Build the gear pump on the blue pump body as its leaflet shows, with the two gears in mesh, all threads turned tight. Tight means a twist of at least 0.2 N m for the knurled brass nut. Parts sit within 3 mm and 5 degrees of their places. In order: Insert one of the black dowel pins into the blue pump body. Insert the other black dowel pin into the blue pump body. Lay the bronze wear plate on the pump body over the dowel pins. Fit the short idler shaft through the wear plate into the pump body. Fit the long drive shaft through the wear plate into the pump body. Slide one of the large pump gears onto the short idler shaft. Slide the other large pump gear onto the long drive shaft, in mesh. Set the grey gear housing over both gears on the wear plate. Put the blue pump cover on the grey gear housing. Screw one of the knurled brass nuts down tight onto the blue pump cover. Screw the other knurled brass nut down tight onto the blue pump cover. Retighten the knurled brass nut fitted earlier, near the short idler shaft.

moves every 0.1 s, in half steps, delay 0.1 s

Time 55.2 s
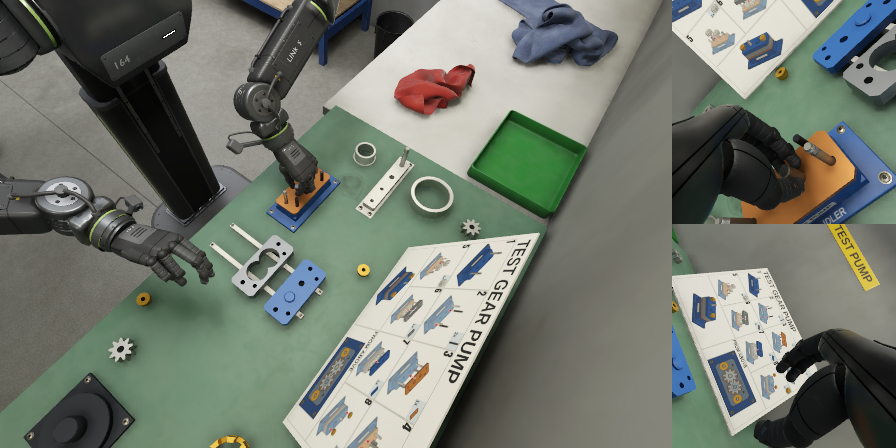C563 R448632291548572450582443495048t512509604i520570605m505570605r491534556l482533550e337590305 L486657351498600503421496561009t512473604i520454606m505451605r491466553l482467548e500583427

Lt500505500i500493500m500494500
Lt500503500i500492500r500500501l500500501
Lt500501500r500500502
Ll500500501
L500496502l500500501
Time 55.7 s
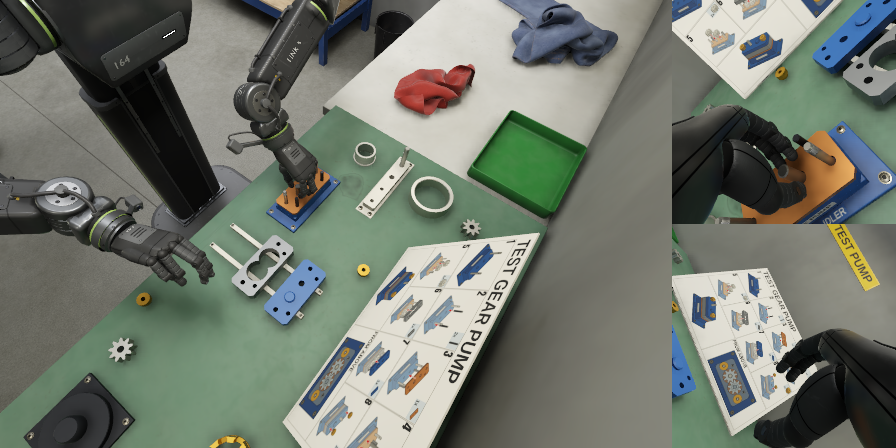C563 R448632291548572450582443495048t512509604i520570605m505570605r491534556l482533550e337590305 L486657351498600503421496561020t512477604i520445605m505445605r491466555l482467549e500583427

L500478504
L504456504t500501500i500499500m501499500l501500501
L516428510500502498500
L532408516500506498500
L556402526500514500500e516446566
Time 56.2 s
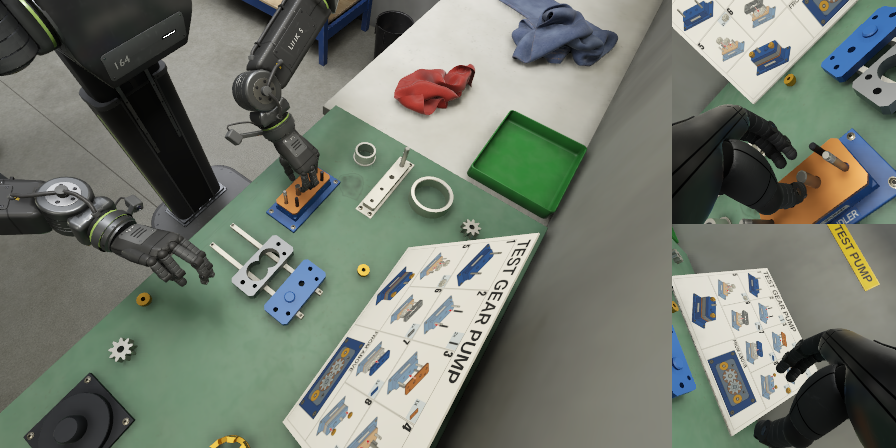C563 R448632291548572450582442495048t512509604i520570605m505570605r491534556l482533550e337590305 L487649351498600503421497562022t512478604i520444606m506444605r491466555l482467550e500580429

L580408536498520500500e518450584
L602428546498524500500
L616450552498526500500
L624472556498528498500
L628490556498530498500
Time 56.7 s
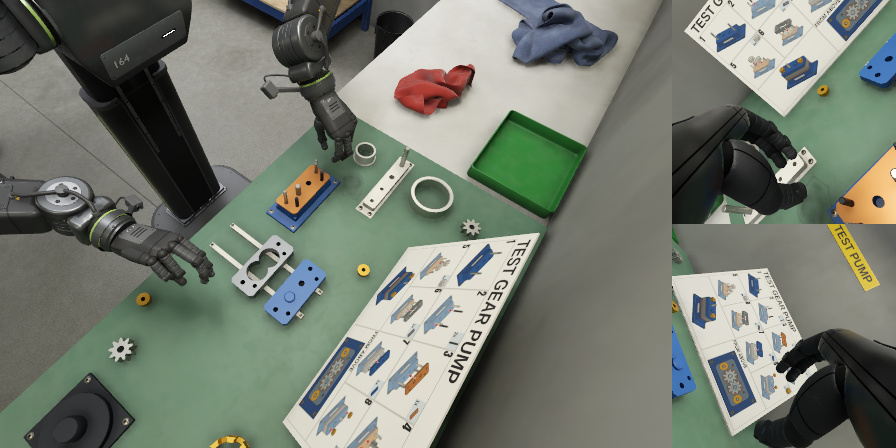C563 R448632291548572450582442495048t512509604i520570605m505570605r491534556l482533550e337589305 L506633359499600503432497573022t512478604i520444606m506444605r491466555l482467550e504571447

L628504558498530498500
L628516558498530498500e508530558
L628526556498530498500e506536544
L624534554496528498500e504538532
L612540550496526498500
